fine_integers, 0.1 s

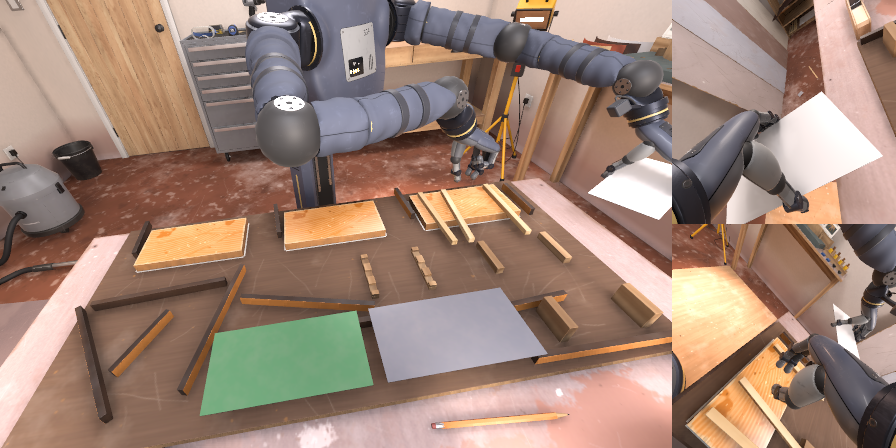R 449 -20 104, 0 0 -100, 41 91 0, 24, tips 15 27 124, 24 66 125, 6 66 125, -10 40 66, -21 39 60. L 760 166 90, 0 0 -100, -97 22 0, 96, tips 14 21 119, 21 -113 121, 4 -108 124, -13 -111 120, -28 -102 104. Base. Camera 667 -674 482, -55 55 -63, 74 67 -6
44867,-1997,10389,-6643,-30672,34,2436,1473,2693,12435,2410,6638,12543,594,6618,12540,-988,3995,6594,-2107,3945,5951,75990,16570,8972,19548,-24568,13,9600,1443,2061,11858,2129,-11261,12078,427,-10767,12370,-1267,-11081,11979,-2794,-10167,10377,0,0,0

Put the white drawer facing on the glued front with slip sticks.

44835,-2091,10342,-6641,-30669,0,2442,1486,2661,12436,2408,6644,12542,597,6624,12537,-991,3998,6610,-2153,3935,5890,76027,16474,8962,19567,-24575,-27,9600,1303,1492,12035,2071,-10284,12428,431,-10652,12333,-1251,-10843,12066,-2833,-10289,10308,1,0,-13
